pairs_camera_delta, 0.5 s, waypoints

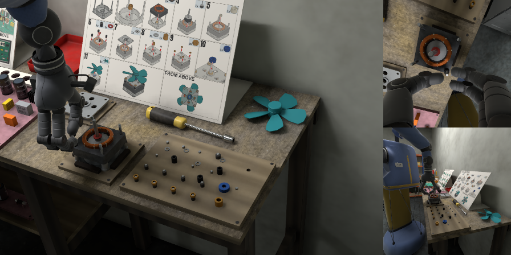R -258 24 1153, 7 79 61, -23 61 -76, 12, tips 0 -18 158, 15 17 161, -15 16 160. Camera 766, -7 -78 -62

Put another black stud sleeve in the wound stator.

position x=+48 y=-41 z=-40 rotation rx=+0.0 ry=+0.2 rz=+0.6 grip=+3 thumb thumb_x=+0 thumb_y=-1 thumb_z=+1 index index_x=+0 index_y=+2 index_z=-1 middle middle_x=+0 middle_y=+2 middle_z=+0
